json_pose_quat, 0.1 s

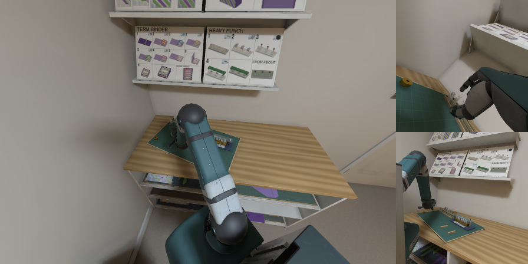R 731 -56 101, 66 -7 -75, 74 -7 66, 25, tips 15 19 124, 15 75 126, 7 44 74. Base. Head -30 43. Camera 12 132 770, 63 -36 -69, -49 -87 0
{"arm": {"position": [0.731, -0.056, 0.101], "rotation": [0.265, 0.694, 0.627, 0.236], "gripper": 0.025, "thumb": [0.015, 0.019, 0.124], "index": [0.015, 0.075, 0.126], "middle": [0.007, 0.044, 0.074]}, "base": [0.000, 0.000, 0.000], "head": [-0.518, 0.759]}

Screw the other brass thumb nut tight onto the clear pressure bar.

{"arm": {"position": [0.764, 0.000, 0.084], "rotation": [0.149, 0.700, 0.684, 0.144], "index": [0.015, 0.074, 0.125]}}
